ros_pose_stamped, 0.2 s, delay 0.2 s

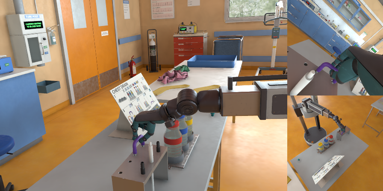R 736 280 956, 34 7 -94, 92 18 35, 9, tips 16 40 122, 21 64 123, 3 63 125, -8 32 79, -18 32 70. Base. Camera 228 927 1374, 57 -77 -30, -82 -58 -6
pose: {position: {x: 0.7359, y: 0.2804, z: 0.9555}, orientation: {x: 0.624, y: 0.760, z: 0.140, w: 0.111}}
gripper: {position: 0.0087}
thumb: {thumb_x: 0.0160, thumb_y: 0.0397, thumb_z: 0.1215}
index: {index_x: 0.0213, index_y: 0.0636, index_z: 0.1229}
middle: {middle_x: 0.0030, middle_y: 0.0633, middle_z: 0.1249}
ring: {ring_x: -0.0084, ring_y: 0.0318, ring_z: 0.0786}
little: {little_x: -0.0179, little_y: 0.0324, little_z: 0.0703}
base: {forward: 0.0000, left: 0.0000, turn_left: 0.000}

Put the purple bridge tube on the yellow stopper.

pose: {position: {x: 0.7427, y: 0.2572, z: 1.0022}, orientation: {x: 0.624, y: 0.761, z: 0.140, w: 0.111}}
gripper: {position: 0.0000}
thumb: {thumb_x: 0.0155, thumb_y: 0.0497, thumb_z: 0.1177}
index: {index_x: 0.0211, index_y: 0.0592, index_z: 0.1222}
middle: {middle_x: 0.0034, middle_y: 0.0584, middle_z: 0.1233}
ring: {ring_x: -0.0083, ring_y: 0.0316, ring_z: 0.0782}
little: {little_x: -0.0183, little_y: 0.0320, little_z: 0.0702}
